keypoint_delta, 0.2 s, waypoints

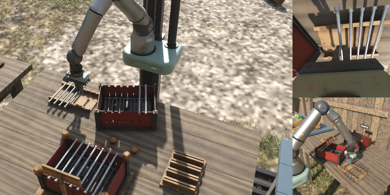R -318 1120 1236, 0 100 0, -93 0 37, 8. Base. Camera 1189, 2 68 73, 100 -3 0

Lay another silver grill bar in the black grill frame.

R522454493492500503507500496 B500500500
